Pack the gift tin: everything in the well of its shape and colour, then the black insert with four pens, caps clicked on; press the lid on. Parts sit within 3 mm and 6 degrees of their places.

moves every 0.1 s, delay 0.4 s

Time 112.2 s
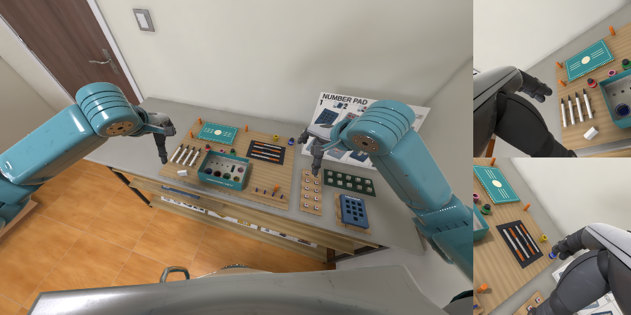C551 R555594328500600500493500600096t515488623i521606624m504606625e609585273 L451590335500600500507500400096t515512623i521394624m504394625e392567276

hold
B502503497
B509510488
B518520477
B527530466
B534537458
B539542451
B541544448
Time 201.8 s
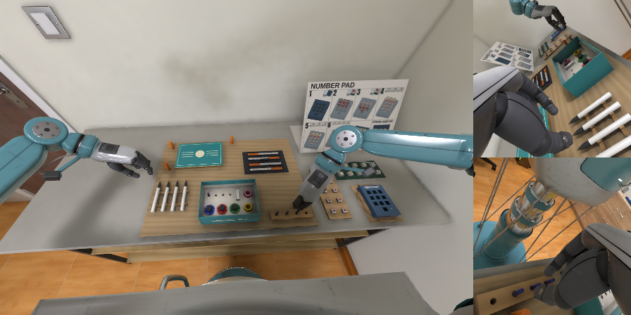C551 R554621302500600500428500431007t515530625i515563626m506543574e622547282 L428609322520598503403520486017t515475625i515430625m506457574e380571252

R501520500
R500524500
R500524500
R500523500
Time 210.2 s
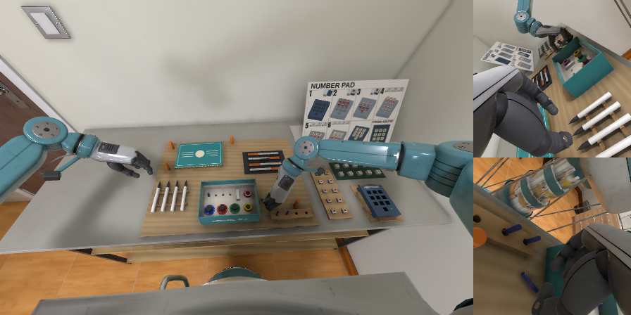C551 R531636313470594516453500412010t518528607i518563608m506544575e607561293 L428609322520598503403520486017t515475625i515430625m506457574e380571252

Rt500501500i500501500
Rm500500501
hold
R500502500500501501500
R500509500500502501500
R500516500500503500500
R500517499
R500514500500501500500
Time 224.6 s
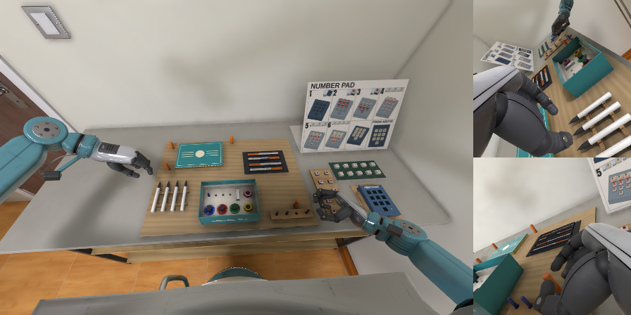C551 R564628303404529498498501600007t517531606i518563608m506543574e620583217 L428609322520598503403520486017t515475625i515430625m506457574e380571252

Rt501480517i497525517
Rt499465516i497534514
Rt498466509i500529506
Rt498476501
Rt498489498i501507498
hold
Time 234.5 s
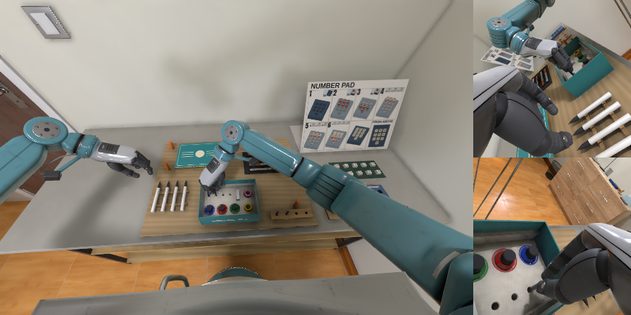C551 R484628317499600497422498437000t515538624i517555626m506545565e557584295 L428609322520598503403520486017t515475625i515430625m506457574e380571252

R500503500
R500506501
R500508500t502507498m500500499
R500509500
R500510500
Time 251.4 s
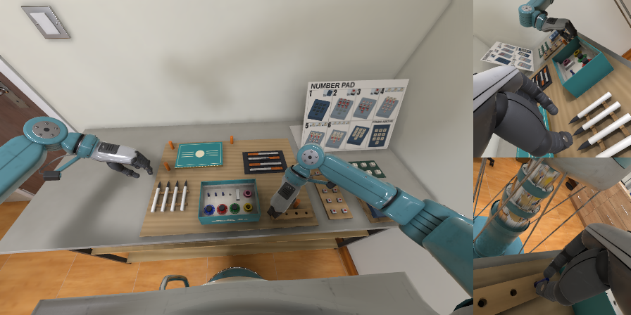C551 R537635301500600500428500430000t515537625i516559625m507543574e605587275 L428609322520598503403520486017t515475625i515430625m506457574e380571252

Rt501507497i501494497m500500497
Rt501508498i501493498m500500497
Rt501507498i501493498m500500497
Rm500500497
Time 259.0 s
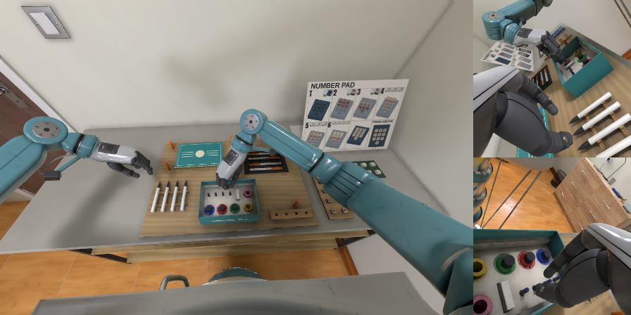C551 R497621319499600496425496433003t515534624i515560626m506544575e568583296 L428609322520598503403520486017t515475625i515430625m506457574e380571252

Rt501464497i505530497m500554539
Ri506519496m502549518
Rm502528502
Rm501513499
hold
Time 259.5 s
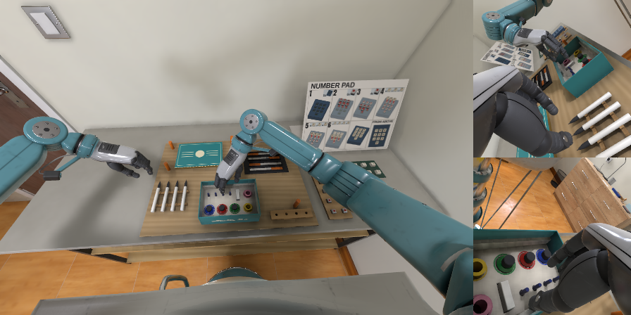C551 R497621319499600496425496433061t514504627i519593628m504566617e568583296 L428609322520598503403520486017t515475625i515430625m506457574e380571252

R501500502500502500500t500505501i501497500m500492500
R503500504500506500500t500511501i501491500m500488500
R507500507500511500500t500515501m500488500
R510500510500515500500t500513500m500488500
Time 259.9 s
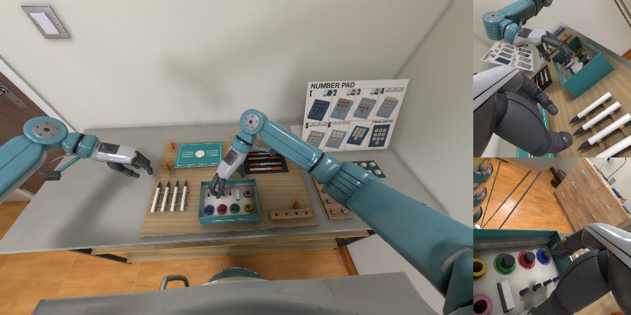C551 R497621319499600496425496433096t515488623i523602626m506605625e568583296 L428609322520598503403520486017t515475625i515430625m506457574e380571252

R511500512500518500500t500512500i500494499m500488500
R511500513500519500500t499512500i500490499m500488500
R511500512501519500500t500513500i500489500m500488500
R511500512501519500500t500511500i500489500m500488500e518501494
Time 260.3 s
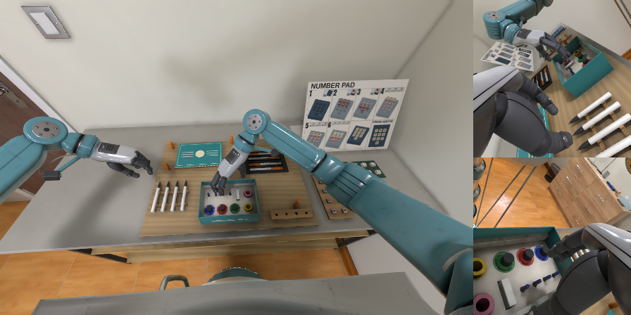C551 R499621321498600496418497442078t516500624i524592626m506594625e572584295 L428609322520598503403520486017t515475625i515430625m506457574e380571252

R511500512500519500500t500510500i500488500m500488500
R511500513500519500500t500509500i500488500m500488500
R511500513500519500500t500509500i500488500m500493500
R511500513500519500500t500509500i500495500m500495500
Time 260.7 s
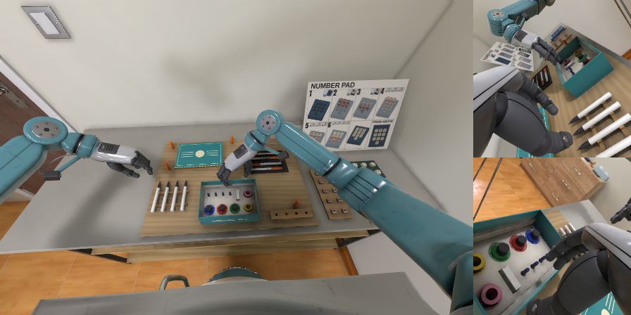C551 R503621326498600498406497467051t515515624i524582625m506579625e579585292 L428609322520598503403520486017t515475625i515430625m506457574e380571252

R512500512501518499500t500503500i500494500m500497500
R511500512501518499500t500504500m500497500
R511500513500519500500t500503499i499496499m500498499
R511500513500519500500t500502500i500498500m500499500
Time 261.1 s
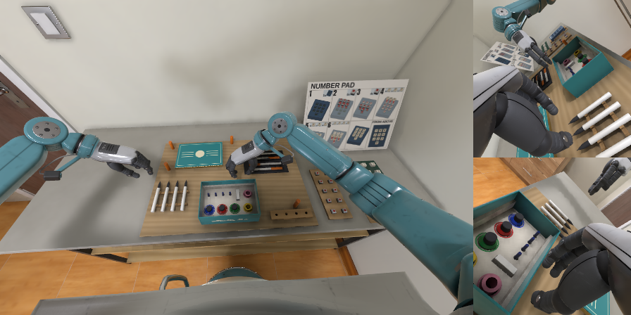C551 R508621332497600498400497495027t515525625i524568626m506566625e585586289 L428609322520598503403520486017t515475625i515430625m506457574e380571252

R511500512500519500500
R511500512500519500500
R511501512500519499500
R511500513500519499500
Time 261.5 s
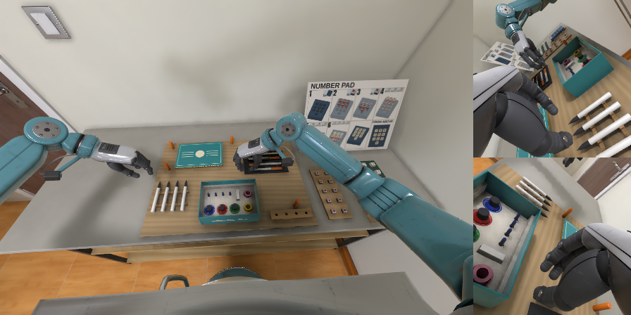C551 R513621337498600499403498523018t515530624i524563625m506563625e589587287 L428609322520598503403520486017t515475625i515430625m506457574e380571252

R511500513501519500500
R511500513501519500500
R511500512500519499500
R511500513500519499500
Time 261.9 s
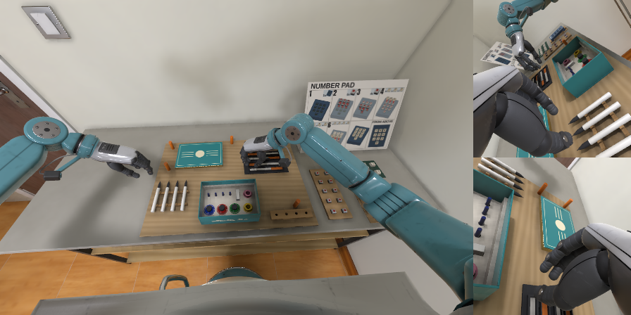C551 R517621343498600499413499549018t515530625i524563626m506563625e591588284 L428609322520598503403520486017t515475625i515430625m506457574e380571252

R511500513500519499500
R511500512500519500500
R511500512500518500500
R511500513500518499500
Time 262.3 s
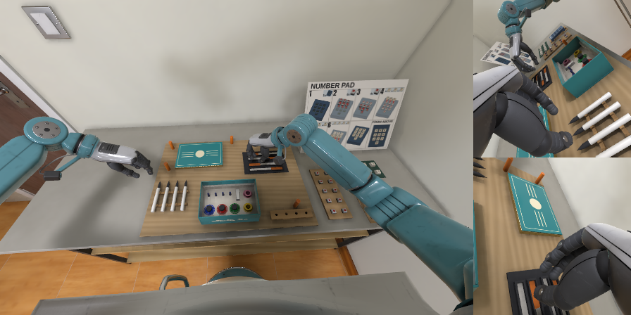C551 R522621348499600500430499571018t515530625i524563626m506563625e591590283 L428609322520598503403520486017t515475625i515430625m506457574e380571252

R510501512500519499500
R510503512500519500500
R509506510500519500500
R508508510500518499500
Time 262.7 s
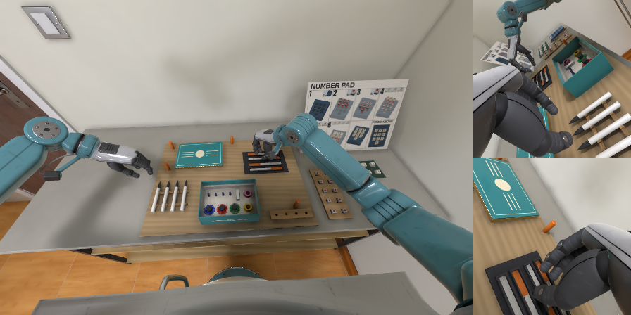C551 R527621354499600500452499588018t515530625i524563626m506563625e588591283 L428609322520598503403520486017t515475625i515430625m506457574e380571252

R506510508500515499500
R505510505500511499500
R503508502500507500500
hold
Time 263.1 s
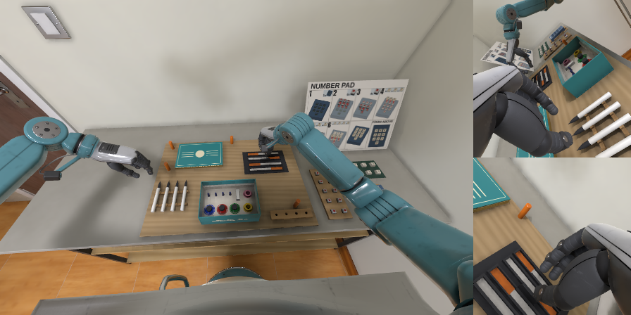C551 R531623359499600500479500598018t515530625i524563626m506563625e584593283 L428609322519598503403520486017t515475625i515430625m506457574e380571252

hold
hold
R500509500
R500518501
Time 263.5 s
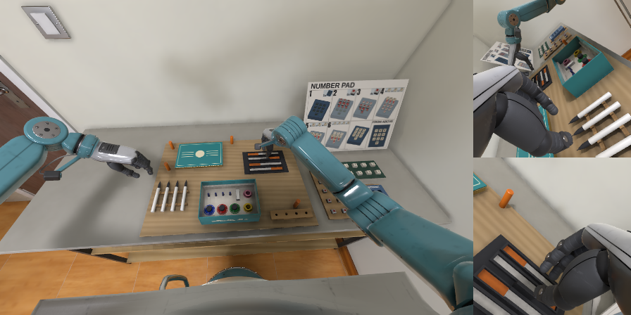C551 R533626361500600500493500600018t515530625i524563626m506563625e582594282 L428609322520598503403520486017t515475625i515430625m506457574e380571252

R500523500500500499500
R499521500
R499519500
R500516500
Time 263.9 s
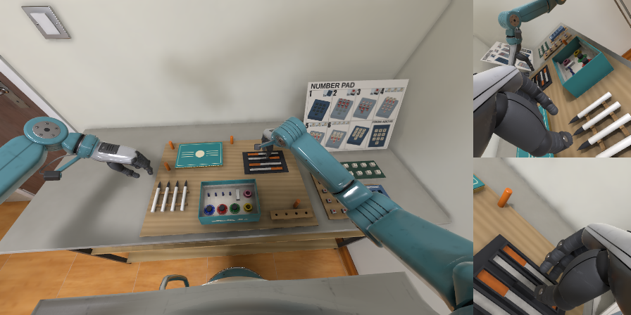C551 R533629361500600500493500600018t515530625i524563626m506563625e582595282 L428609322520598503403520486017t515475625i515430625m506457574e380571252

R501510500
hold
hold
Rt500503500i500496500m500497500
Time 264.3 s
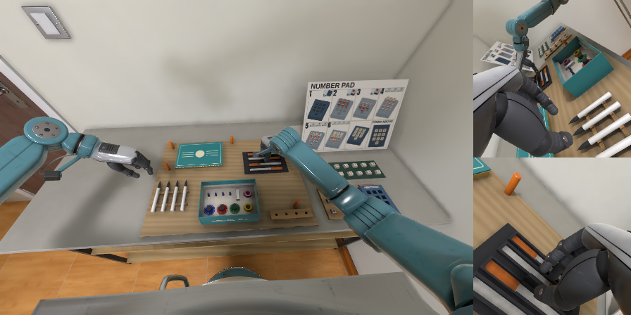C551 R533638361500600500493500600018t515530625i524563626m506563625e580596280 L428609322520598503403520486017t515475625i515430625m506457574e380571252

Rt500505500i500494500m500495500
Rt500505500i500494500m500495500
Rt500505500i500494500m500495500
Rt500505500i500494500m500495500
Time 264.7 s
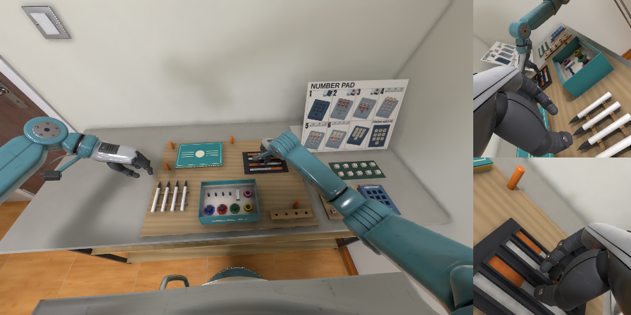C551 R533639361501600500493500600017t515531625i524562626m506563625e580597279 L428609322520598503403520486017t515475625i515430625m506457574e380571252

Rt500505500i500494500m500500499
Rt500503499i499497499m500498499
Rt501509496i498495497m500495497
Rt501514494i497493496m500493497
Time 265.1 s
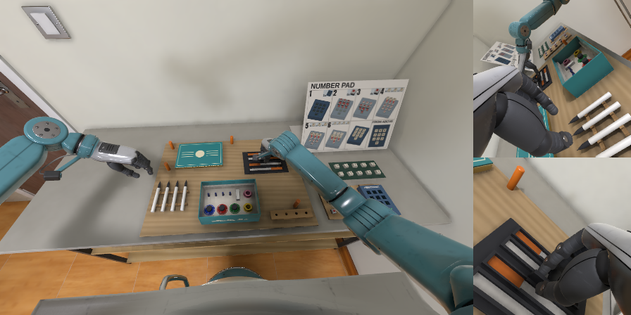C551 R533639361500600500493500600005t515536625i524555626m506558626e580597279 L428609322520598503403520486017t515475625i515430625m506457574e380571252

Rt501516494i498491496
Rm499495498
hold
hold
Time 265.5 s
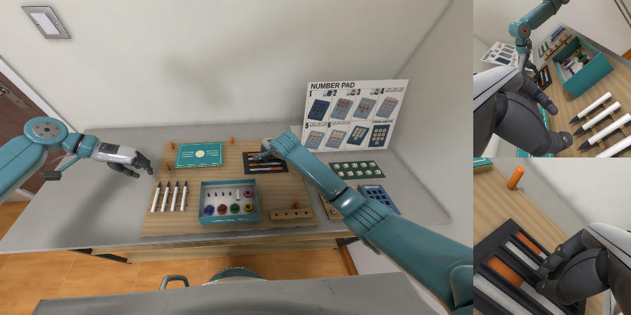C551 R533639361500600500493500600001t515538624i524554625m507555624e580597279 L428609322520598503403520486017t515475625i515430625m506457574e380571252

R499490500
R498479498
R492470490
R486467481
R480465474e498499502
R477467470
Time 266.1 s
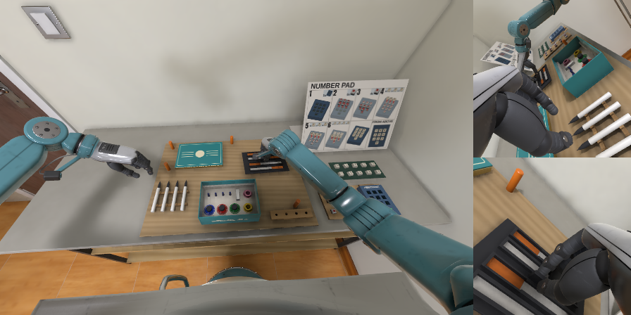C551 R533635360500600500493500600001t515538624i524554625m506555624e581596280 L428609322520598503403520486017t515475625i515430625m506457574e380571252

R474475466
R471485461
R468493459
R468497459
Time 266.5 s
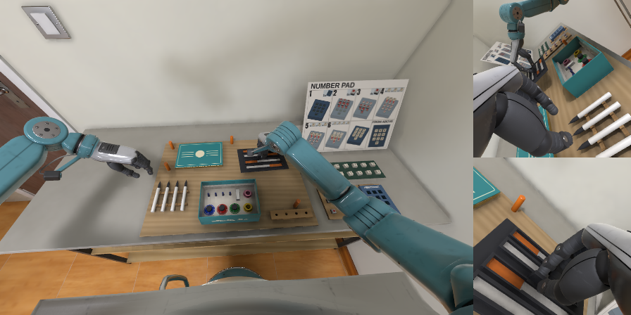C551 R525621350500600501493500600001t515538624i524554625m506555625e580596281 L428609322520598503403520486017t515475625i515430625m506457574e380571252

R468500458t502514495m500494497
R469500458
R470500460
R472500463e479506492
